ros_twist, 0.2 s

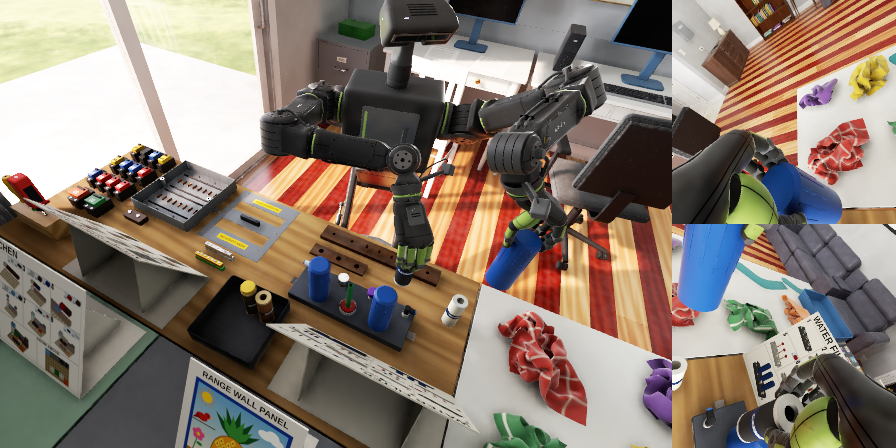R 490 115 296, 0 -1 -100, 88 48 0, 31, tips 15 24 124, 22 69 125, 4 72 125, -12 65 122, -28 66 110. L 489 319 401, 0 -1 -100, 18 -98 1, 51, tips 15 -15 124, 20 -81 126, 4 -82 125, -12 -74 122, -28 -77 109. Base. Camera 1001 24 891, -68 -12 -72, -22 97 5

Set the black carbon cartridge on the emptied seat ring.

right_twist: {linear: {x: 0.000, y: 0.000, z: 0.000}, angular: {x: 0.00, y: 0.00, z: 0.00}}
right_gripper: {position: 0.017}
right_thumb: {thumb_x: 0.000, thumb_y: 0.000, thumb_z: 0.000}
right_index: {index_x: 0.000, index_y: 0.000, index_z: 0.000}
right_middle: {middle_x: 0.000, middle_y: 0.000, middle_z: 0.000}
right_ring: {ring_x: 0.000, ring_y: 0.000, ring_z: 0.000}
right_little: {little_x: 0.000, little_y: 0.000, little_z: 0.000}
left_twist: {linear: {x: 0.000, y: 0.000, z: 0.000}, angular: {x: 0.00, y: 0.00, z: 0.00}}
left_gripper: {position: 0.037}
left_thumb: {thumb_x: 0.000, thumb_y: 0.000, thumb_z: 0.000}
left_index: {index_x: 0.000, index_y: 0.000, index_z: 0.000}
left_middle: {middle_x: 0.000, middle_y: 0.000, middle_z: 0.000}
left_ring: {ring_x: 0.000, ring_y: 0.000, ring_z: 0.000}
left_little: {little_x: 0.000, little_y: 0.000, little_z: 0.000}
cmd_vel: {linear: {x: 0.000, y: -0.001}, angular: {z: -0.54}}
